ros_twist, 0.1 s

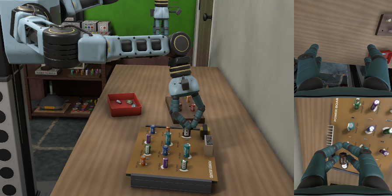R 553 -470 100, 18 -29 -94, -98 5 -20, 0, tips 19 -8 130, 19 6 131, -19 16 131, -19 -16 131. L 543 177 232, 0 0 -100, 0 -100 0, 112, tips 19 66 131, 19 -66 131, -19 -66 131, -19 66 131. Base. Camera 359 -1288 480, 8 93 -35, 100 -8 2

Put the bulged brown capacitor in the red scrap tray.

right_twist: {linear: {x: -0.006, y: 0.012, z: 0.056}, angular: {x: 0.00, y: 0.00, z: 0.00}}
right_gripper: {position: 0.000}
right_thumb: {thumb_x: 0.000, thumb_y: 0.000, thumb_z: 0.000}
right_index: {index_x: 0.000, index_y: 0.000, index_z: 0.000}
right_middle: {middle_x: 0.000, middle_y: 0.000, middle_z: 0.000}
right_ring: {ring_x: 0.000, ring_y: 0.000, ring_z: 0.000}
left_twist: {linear: {x: 0.000, y: 0.000, z: 0.000}, angular: {x: 0.00, y: 0.00, z: 0.00}}
left_gripper: {position: 0.112}
left_thumb: {thumb_x: 0.000, thumb_y: 0.000, thumb_z: 0.000}
left_index: {index_x: 0.000, index_y: 0.000, index_z: 0.000}
left_middle: {middle_x: 0.000, middle_y: 0.000, middle_z: 0.000}
left_ring: {ring_x: 0.000, ring_y: 0.000, ring_z: 0.000}
cmd_vel: {linear: {x: 0.000, y: 0.000}, angular: {z: 0.00}}
